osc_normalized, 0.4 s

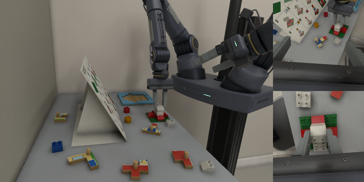R 370 -47 71, 7 16 -98, 93 -37 0, 31. L 409 203 290, 21 -82 -53, -97 -9 -24, 110. Base. Camera 920 561 367, -54 -79 -28, -83 56 4

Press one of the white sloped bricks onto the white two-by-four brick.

[0.000, 0.006, -0.053, 0.000, 0.000, 0.000, 1.00, 0.000, 0.000, 0.000, 0.000, 0.000, 0.000, -1.00, 0.000, 0.000, 0.000]
